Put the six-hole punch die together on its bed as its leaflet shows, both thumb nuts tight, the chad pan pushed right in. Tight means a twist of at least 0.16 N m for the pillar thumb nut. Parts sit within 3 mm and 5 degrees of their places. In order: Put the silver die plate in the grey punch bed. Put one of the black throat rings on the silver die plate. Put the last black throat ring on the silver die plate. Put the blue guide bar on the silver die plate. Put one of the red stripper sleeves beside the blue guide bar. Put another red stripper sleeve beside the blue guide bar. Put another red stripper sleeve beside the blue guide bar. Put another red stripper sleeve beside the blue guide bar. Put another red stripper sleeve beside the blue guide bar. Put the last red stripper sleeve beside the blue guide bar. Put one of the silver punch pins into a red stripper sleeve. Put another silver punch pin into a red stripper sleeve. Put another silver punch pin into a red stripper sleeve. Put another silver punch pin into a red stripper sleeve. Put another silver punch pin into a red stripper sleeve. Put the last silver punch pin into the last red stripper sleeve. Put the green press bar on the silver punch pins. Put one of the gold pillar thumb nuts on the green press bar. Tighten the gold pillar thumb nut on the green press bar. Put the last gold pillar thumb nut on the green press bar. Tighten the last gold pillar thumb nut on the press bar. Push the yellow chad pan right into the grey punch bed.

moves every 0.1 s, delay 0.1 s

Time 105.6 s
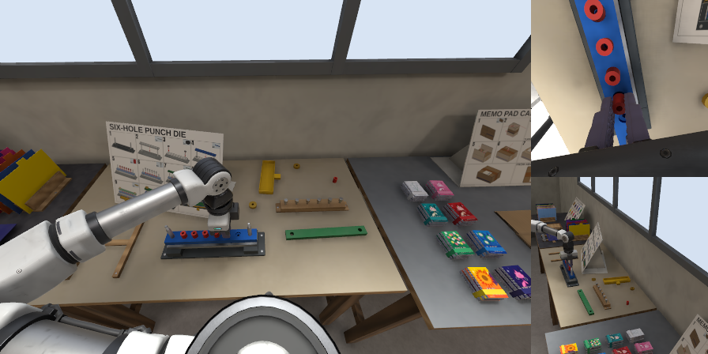C545 R470636330499600501498499600014e409571264

R500503500
R500504500
R500505500
R500504500
R500502500
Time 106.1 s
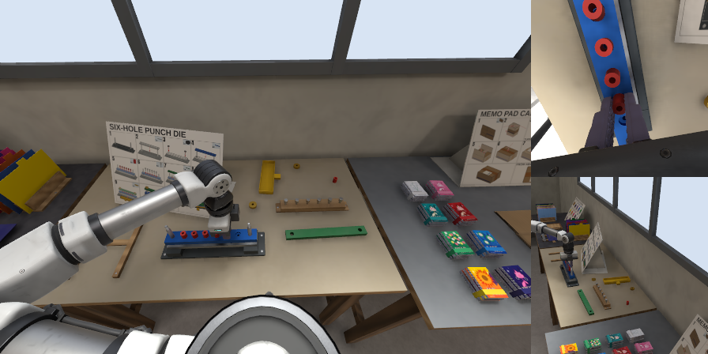C545 R470638330500600500498500600014e409572264

R500501500
hold
hold
R500501500500500500516
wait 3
R500500500
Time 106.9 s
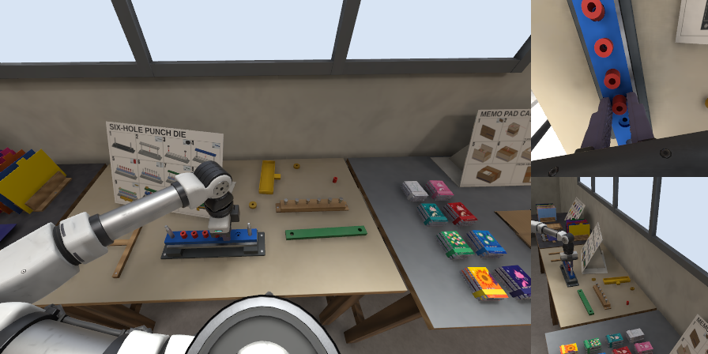C545 R470639330499600501498499600026e409572264

hold
R500496500
R500489500
R502479502
R506470505
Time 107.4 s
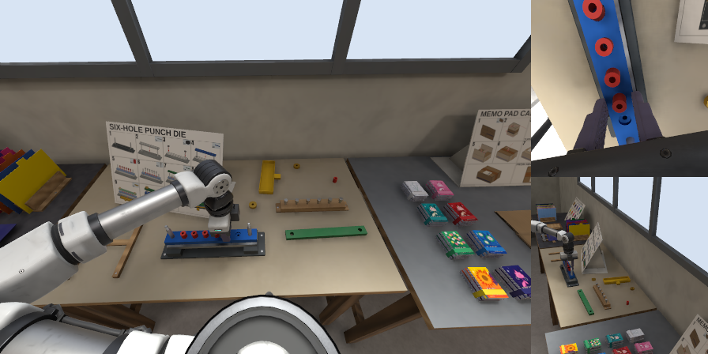C545 R470637330499600501498499600030e409571264

R516465512500500500510
R527465520
R537475526
R543490529
R545502531
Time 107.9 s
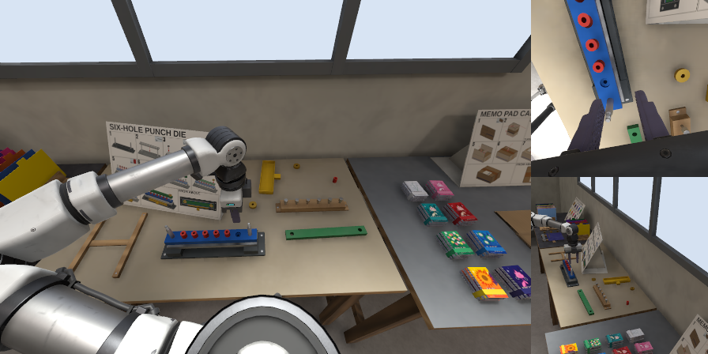C545 R482621337500600501498499600040e414562277

R545508532
R546511532
R546512532
R545512531
R545512531
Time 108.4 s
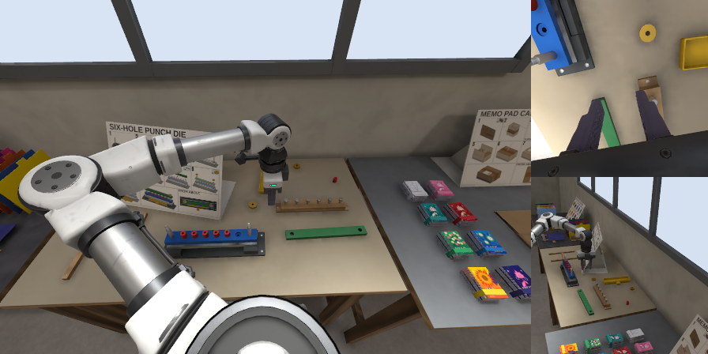C545 R506624354500600500498500600040e430561306

R545512532
R546512532
R545512532
R545512532
R545512532
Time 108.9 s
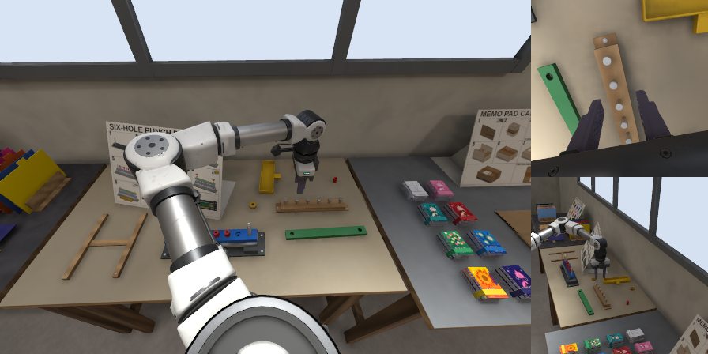C545 R531630370500600500498500600040e452565326

R545513532
R545513532
R545512533
R543512532
R541512530
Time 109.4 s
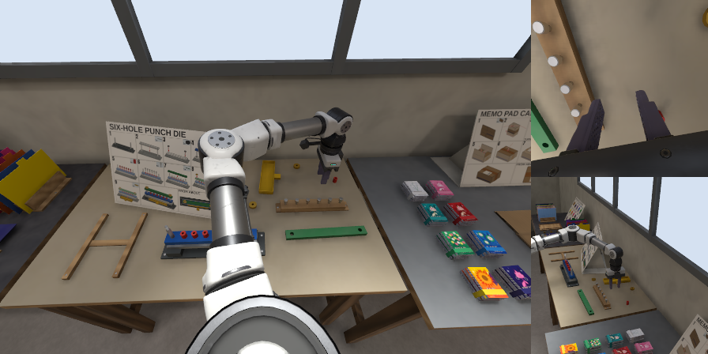C545 R556636386500600500498500600040e480571338

R536512526
R528512521
R518512515
R509511508
R502508503
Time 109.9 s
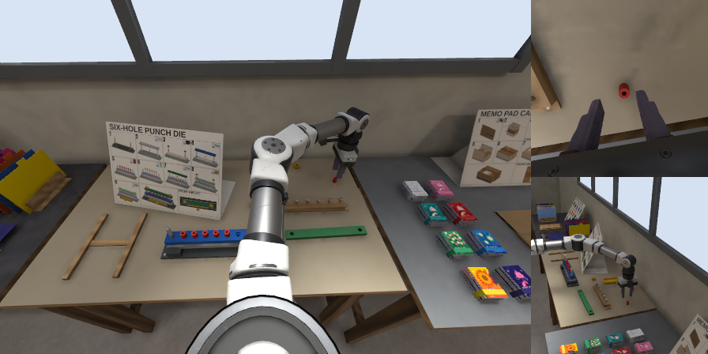C545 R573642398500600500498500600040e504578340

R500504501
hold
hold
R500505501
R499512501
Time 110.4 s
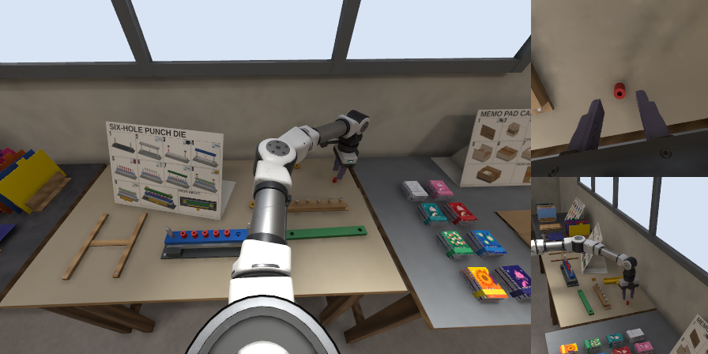C545 R574644399500600501498499600040e505579340

R500517501
R500518501
R500515500
R499510500
R500505500
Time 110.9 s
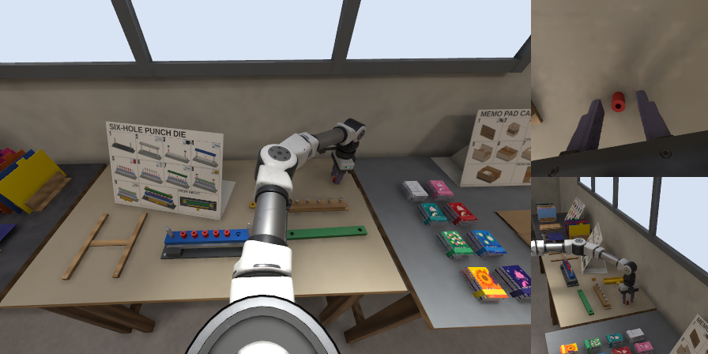C545 R574652399500600501498499600040e506583340

hold
hold
R500500500500500500460
hold
hold
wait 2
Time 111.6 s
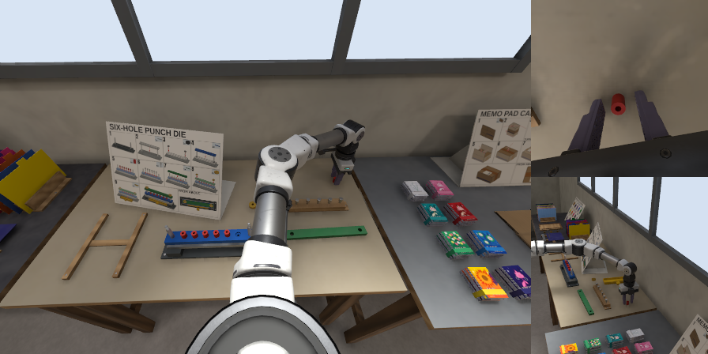C545 R574653399500600501498499600030e506583340

hold
hold
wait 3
R500493500
R498486498
R487480490
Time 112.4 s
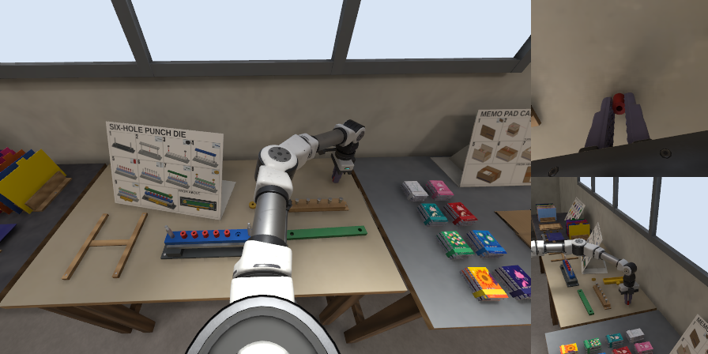C545 R574652399500600501498499600014e506583340

R475478481
R464480474
R459483470
R457486468
R458486467e447491486
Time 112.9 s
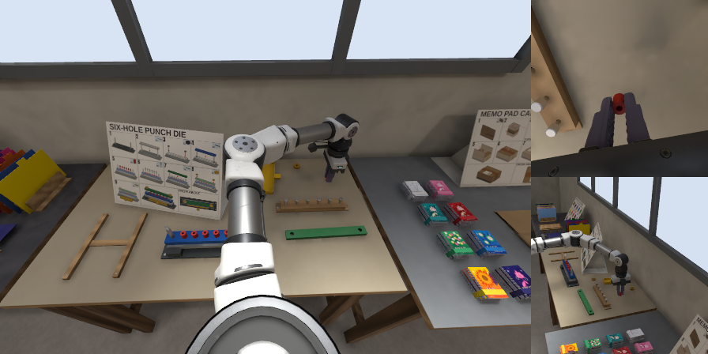C545 R560642389500600502498498600014e484575339

R457485467e450490483
R457485467
R457485467
R457485468
R457486468
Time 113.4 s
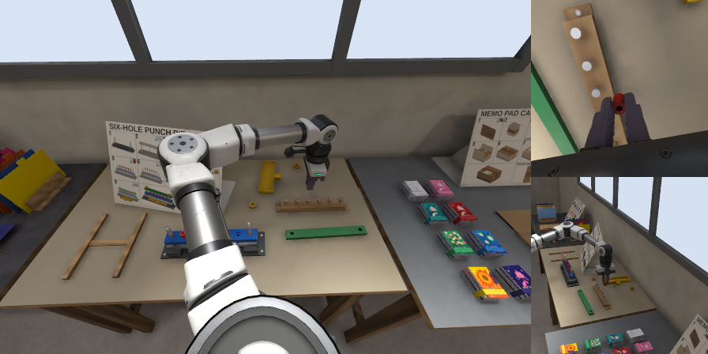C545 R537634373500600502498498600014e457568329

R457486468
R458485468
R458485467
R457486467
R457486468
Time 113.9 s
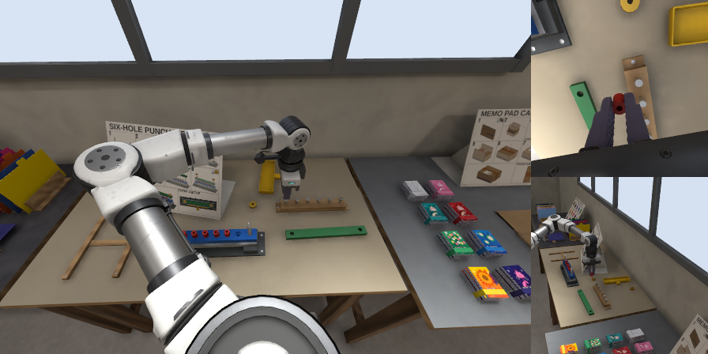C545 R514627356500600502498498600014e435562312

R457486468
R457485468
R457486468
R458489469
R464502472e481510453
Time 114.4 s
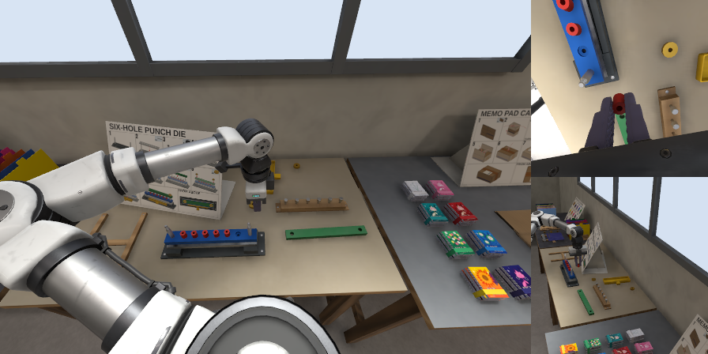C545 R491619339500600501498499600014e418559286

R471517478
R483526487
R493527495
R499524499
R500520500
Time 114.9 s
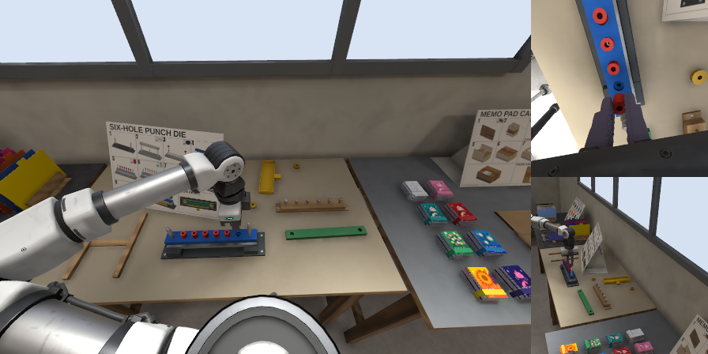C545 R478628330500600501498499600014e411566270

R500514500
R500509500
R500505500
R500504500
R500504500
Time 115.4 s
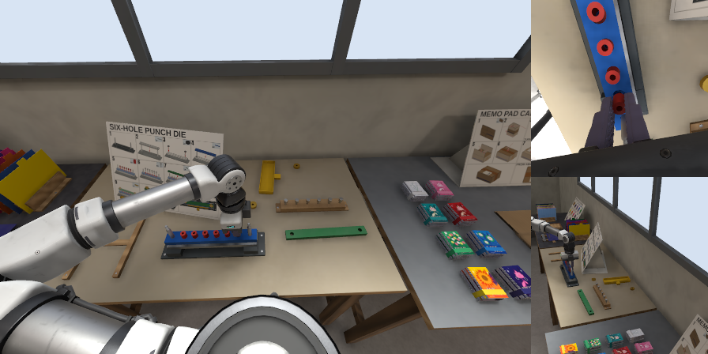C545 R478635330499600501498499600014e411569270

R500503500
R500502500
hold
hold
hold
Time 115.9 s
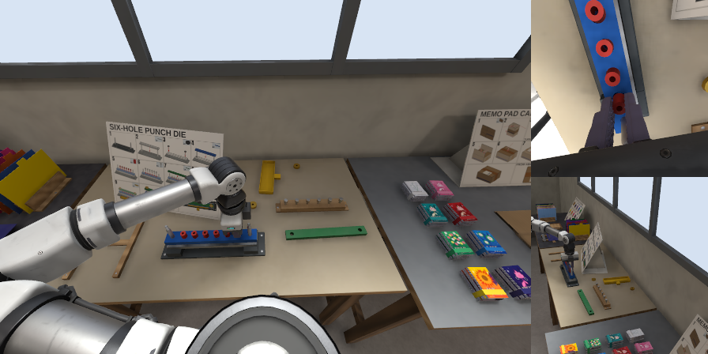C545 R478637330499600501498499600014e410570271

R501501500
R501502500
R500503500
R500504500
R500504500
R500504500
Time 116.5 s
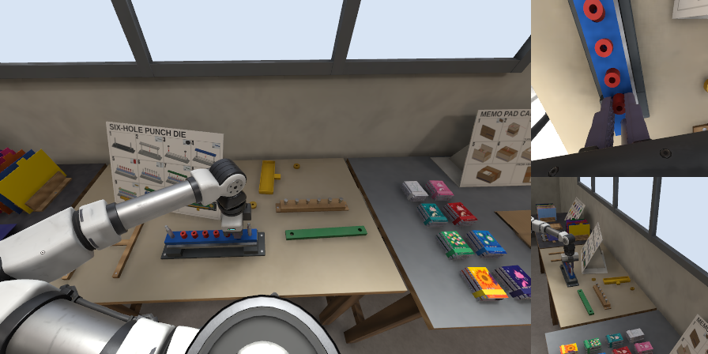C545 R478638330499600501498499600014e410570271

R500503500
hold
hold
R500500500500500500516
hold
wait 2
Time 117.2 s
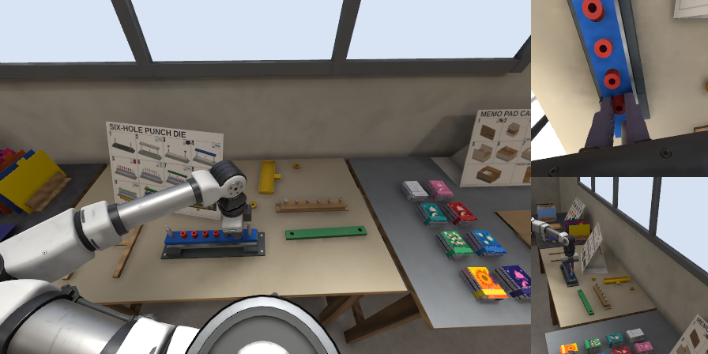C545 R478639330499600501498499600014e410571271

hold
hold
R500497500
R500490500
R500479500
R500467500
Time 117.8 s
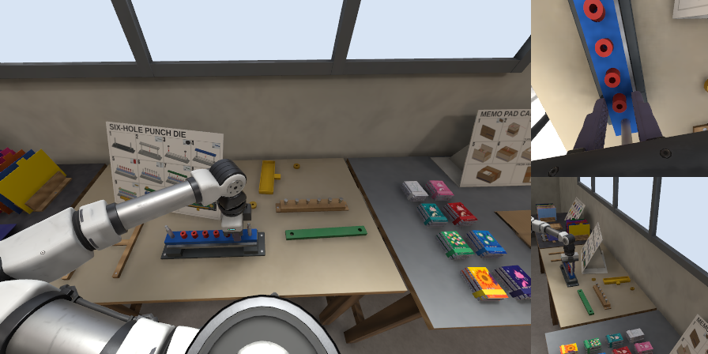C545 R478637330499600501498499600030e411570271

R505463505500500500504
R514466513
R524477523
R532491531
R537504535
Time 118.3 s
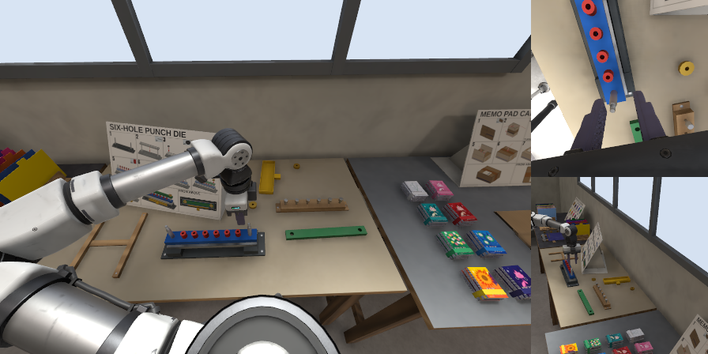C545 R484621335500600501498499600034e414561278

R538513536
R537518535500500500500
R537521534
R535521533
R533520531
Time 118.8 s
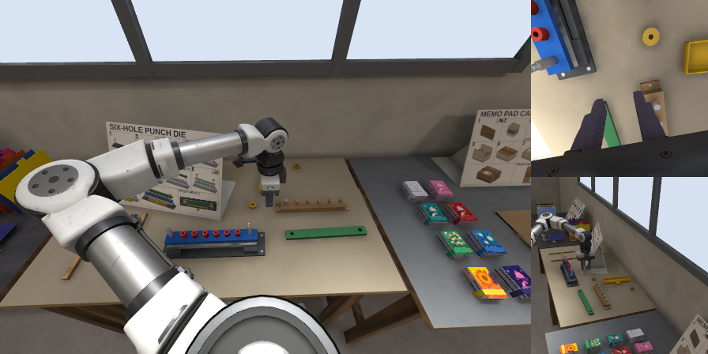C545 R504627353499600500498500600034e428562305

R528518526
R521517520
R513515513
R507512506
R502508502
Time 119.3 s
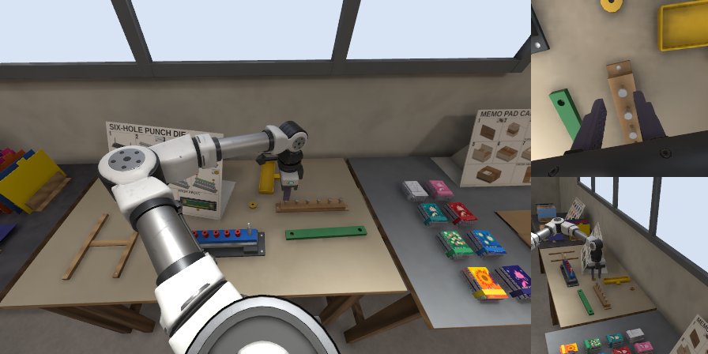C545 R518636365499600500498500600034e441568319

hold
hold
hold
R500505500
R501510501
R501515501
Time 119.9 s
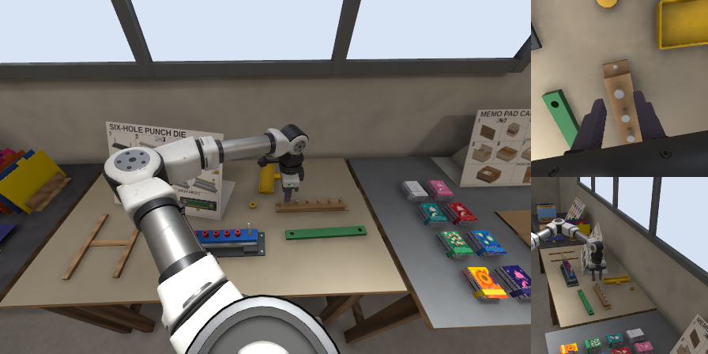C545 R518639366500600501498499600034e441569319

R500517500
R500514500
R500509500
R500504500
hold
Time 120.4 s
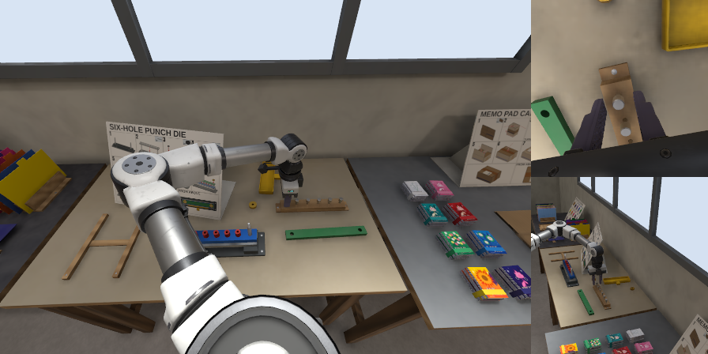C545 R518646366500600501498499600034e442573320

hold
R500500500501500500466
hold
hold
hold
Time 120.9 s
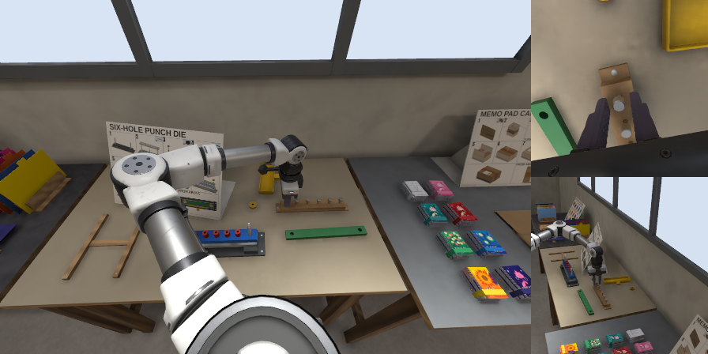C545 R518646366500600502498498600018e442573320

hold
hold
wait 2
R500493500
R499485500
R496477499
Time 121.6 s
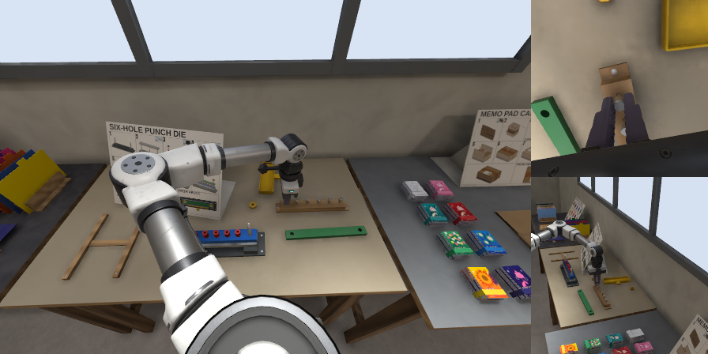C545 R518644366500600502498498600012e442572320

R490473496
R476476488
R461484481e470493468
R453489477e465497460
R452489477499500500500
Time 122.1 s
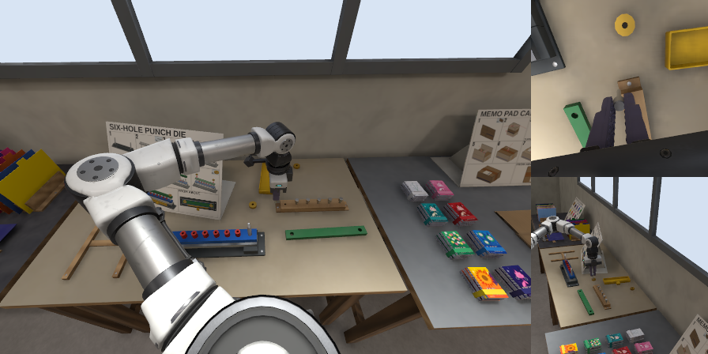C545 R506633360500600502498498600012e433566311

R453489477
R453490477
R452490476
R452489477
R452490477
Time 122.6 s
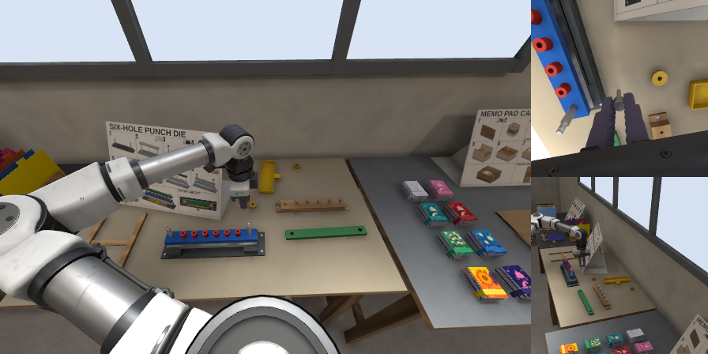C545 R480627348500600501498499600012e417564287

R453490477
R452490477
R453490477
R454491478
R456492479
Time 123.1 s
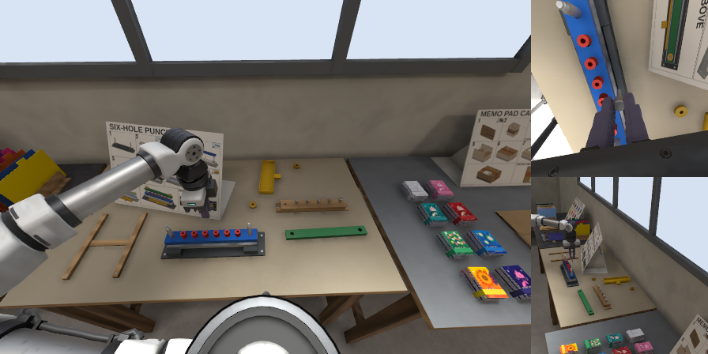C545 R455622336500600501499499600012e410563260

R462497482
R470503486
R482509492
R493512496
R499510499
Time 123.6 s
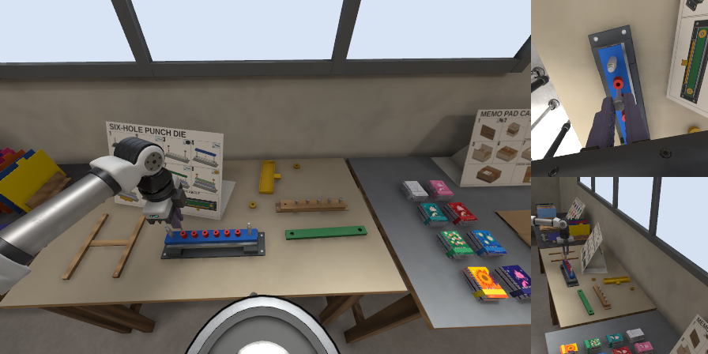C545 R439623329499600501498499600012e409566244

R500507500
hold
hold
hold
R500501500
R500503501
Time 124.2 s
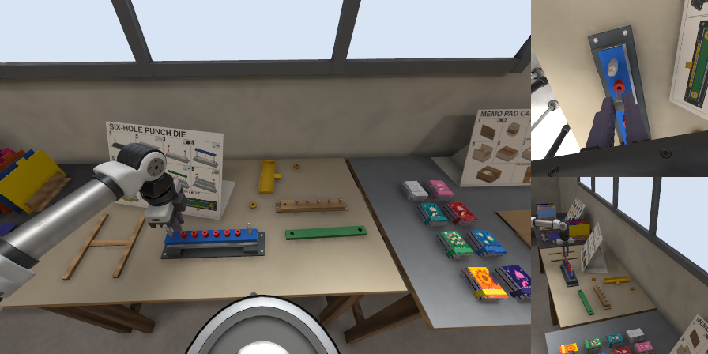C545 R439625329499600501498499600012e409567243

R500506501
R500508500
R500510500
R500512500
R500512500
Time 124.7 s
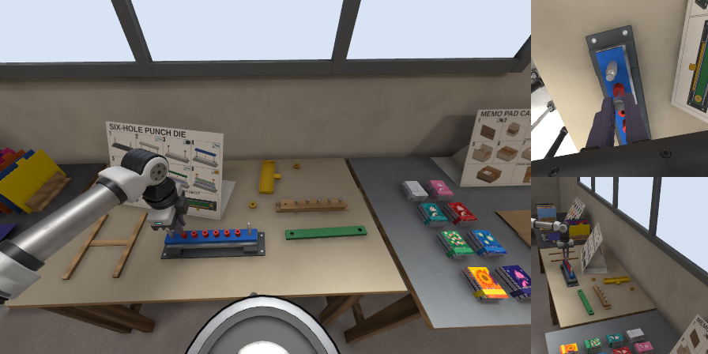C545 R439630329499600501498499600012e408569244

R500511500
R500509500
R500507500
R500505500
hold
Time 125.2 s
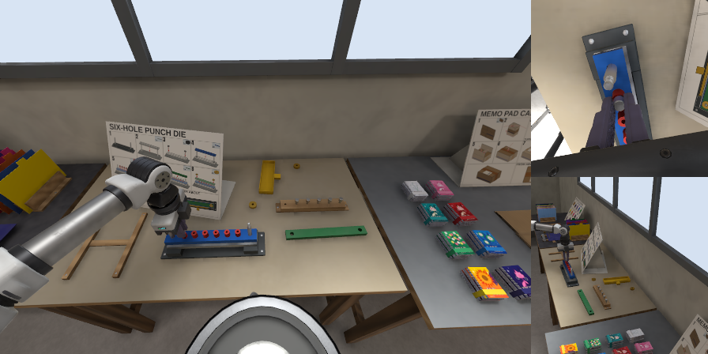C545 R439635329499600500498500600012e408571244

R500502500
hold
hold
R500502500500500500516
hold
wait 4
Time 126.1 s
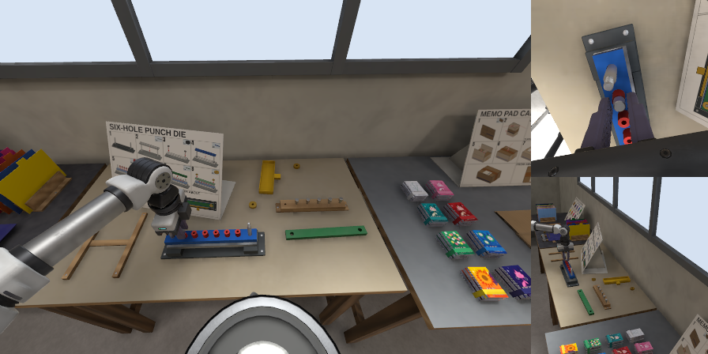C545 R439635329499600501498499600026e408571244

R500496500
R500490500
R503484501
R510479504
R523483510500500500506
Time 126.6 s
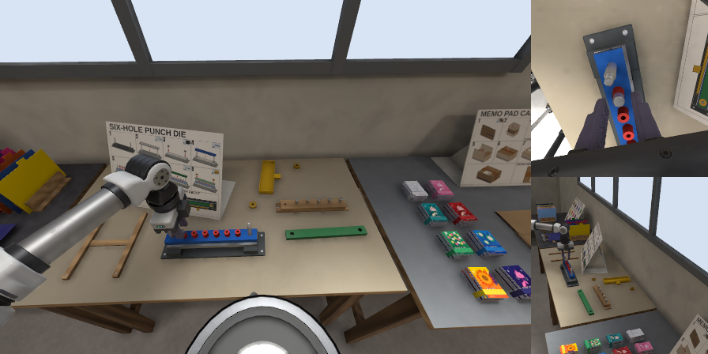C545 R439631329499600501498499600028e408570244

R537492516
R545501520
R548504520
R548505520e505503547
R548505520e508502548
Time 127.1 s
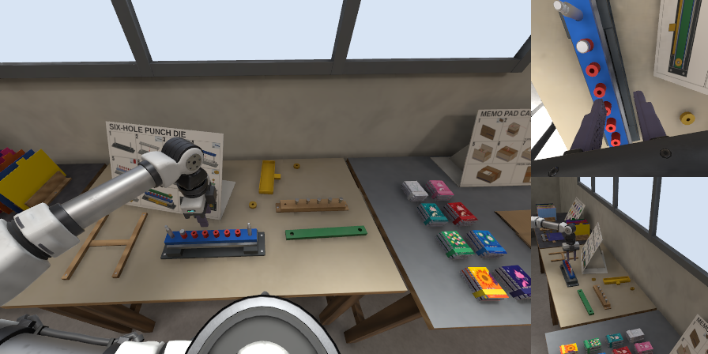C545 R458628337499600501498499600034e409566261

R548505521e512500550
R548504521
R548504521
R548505520
R547505521
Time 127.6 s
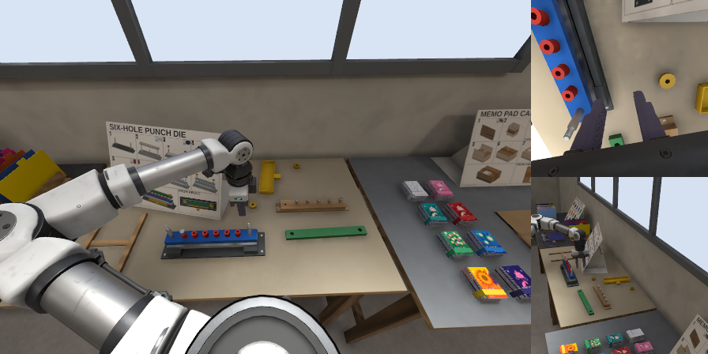C545 R484630348499600501498499600034e417566288

R548505521
R548505521
R548505520
R545504519
R542504518
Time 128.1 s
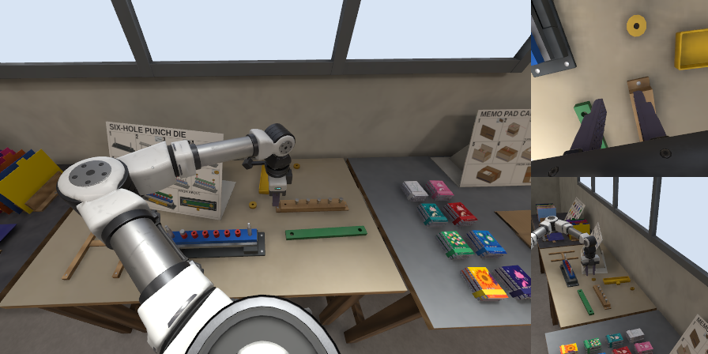C545 R510633359499600501498499600034e433567312

R536505516
R528508512
R518509508
R509508504
R503506502
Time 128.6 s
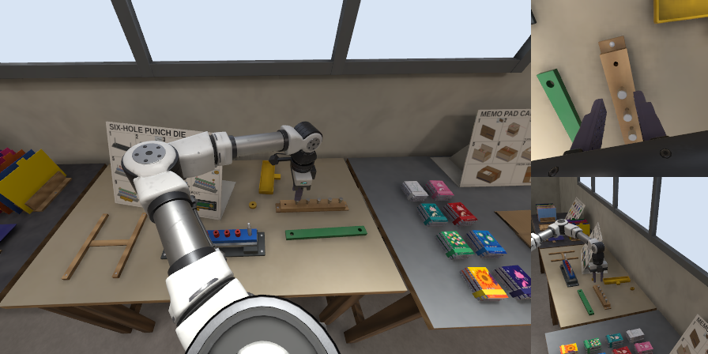C545 R527636366499600501498499600034e448569324

R501503500
hold
hold
hold
R500505500
R500510500499500500500
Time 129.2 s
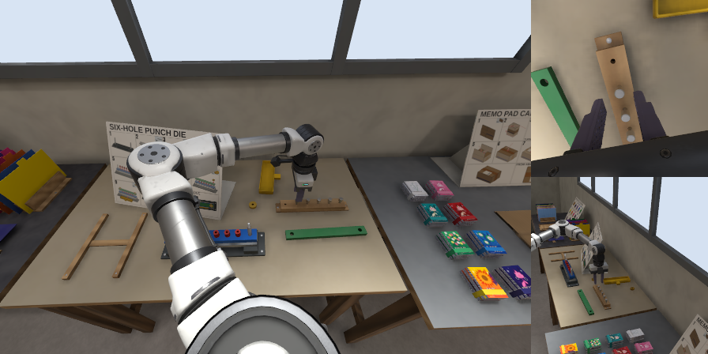C545 R528638366500600501498499600034e448570325

R500515500
R500517500
R500514500
R501508500
R500504500
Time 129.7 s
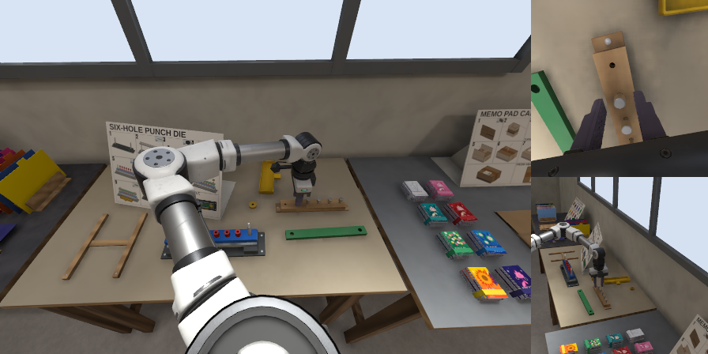C545 R528645366500600500498500600034e449573325

hold
hold
R500500500500501499466
hold
R500500500500500500500
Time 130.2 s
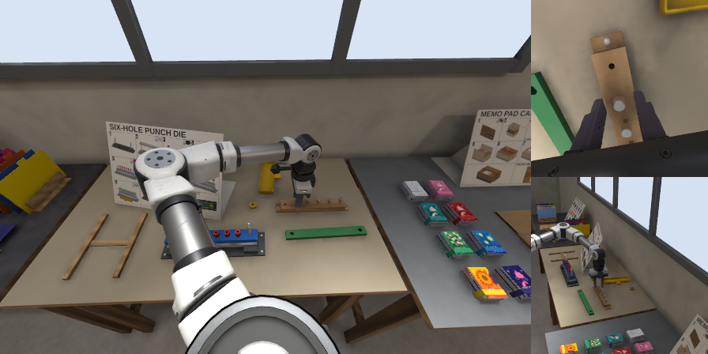C545 R528646366500600500499500600034e449574325

hold
hold
hold
hold
hold
R500493500
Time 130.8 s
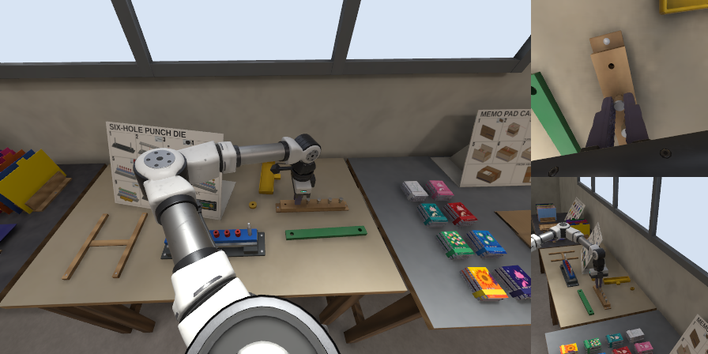C545 R528646366500600500499500600012e449574325

R499485500
R495476498
R489472495
R474476488
R459484481
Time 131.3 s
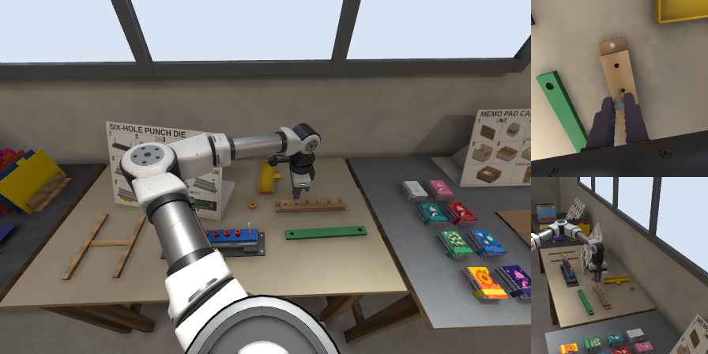C545 R525636365500600501499499600012e446569323

R452489478e460496462
R451490477e462498459
R452490477
R451489477
R451489477
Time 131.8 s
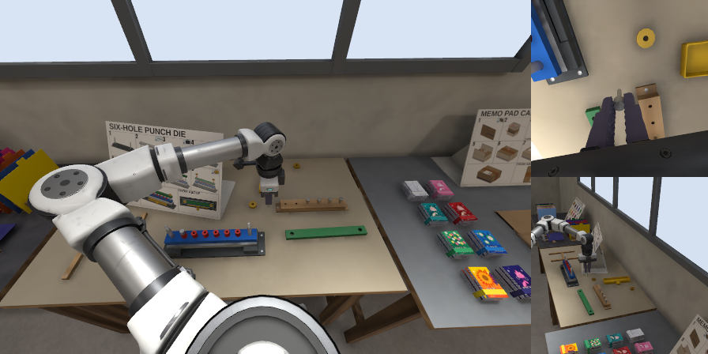C545 R499629353500600501499499600012e427566304

R451490476
R451490477
R451490477
R452489477
R452490477
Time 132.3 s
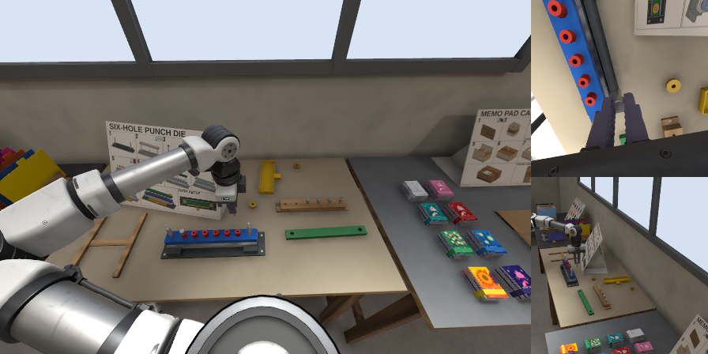C545 R473624341500600500499500600012e413564276

R452490478
R454491479
R462496482
R471504486
R483510492
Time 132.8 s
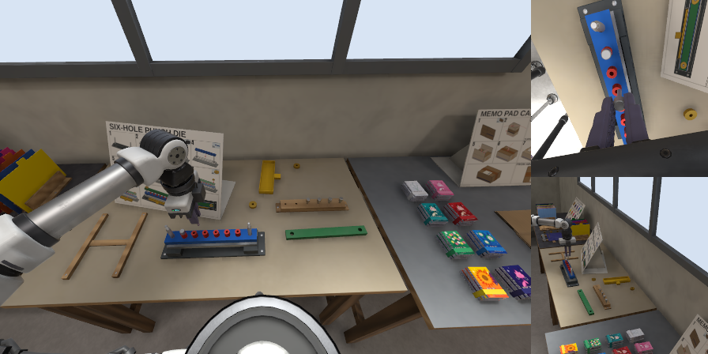C545 R450620330500600500499500600012e409565251

R493513497
R499511500
R500508500501500500500
R500504500
hold
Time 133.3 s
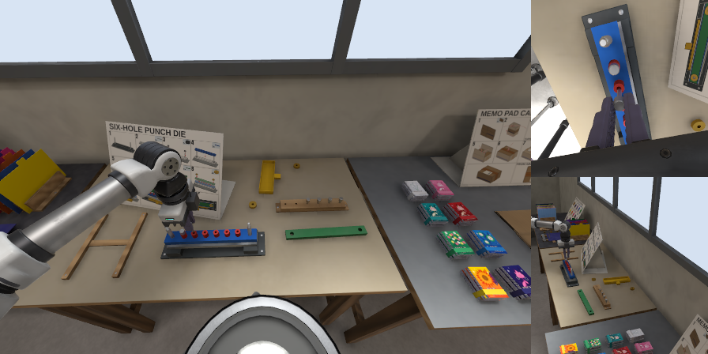C545 R447625329500600501499499600012e408568247

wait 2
R500501500
R500502500
R500504500
R500506500
R500509500
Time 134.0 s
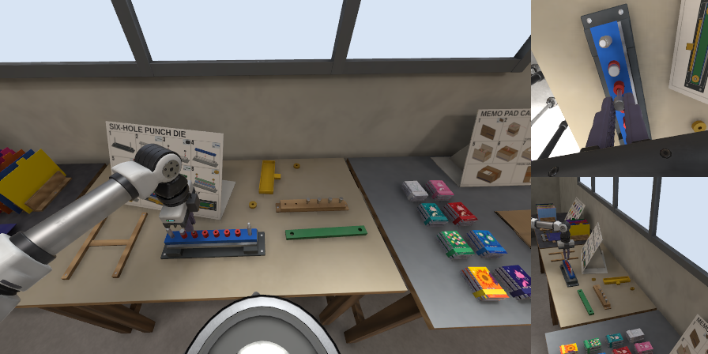C545 R447627329500600501499499600012e408569247

R500512500
R500513500
R501511500
R500509500
R500507500
